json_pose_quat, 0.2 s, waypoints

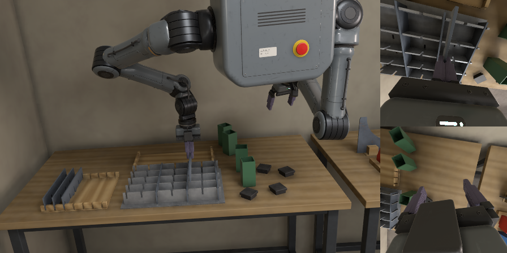R 408 -210 252, 43 4 -90, 14 -99 3, 94. L 284 221 131, 0 0 -100, -19 -98 0, 5. Base. Camera -1050 414 742, 93 -14 -34, -18 -98 -8
{"right": {"position": [0.408, -0.210, 0.252], "rotation": [0.004, -0.972, -0.074, -0.223], "gripper": 0.094}, "left": {"position": [0.284, 0.221, 0.131], "rotation": [0.000, -0.995, 0.097, -0.002], "gripper": 0.005}, "base": [0.000, 0.000, 0.000]}

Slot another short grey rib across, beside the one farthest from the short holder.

{"right": {"position": [0.407, -0.210, 0.252], "rotation": [0.005, -0.972, -0.075, -0.221]}, "left": {"position": [0.278, 0.189, 0.127], "rotation": [0.000, -0.996, 0.094, 0.001], "gripper": 0.000}, "base": [0.000, 0.000, -0.001]}
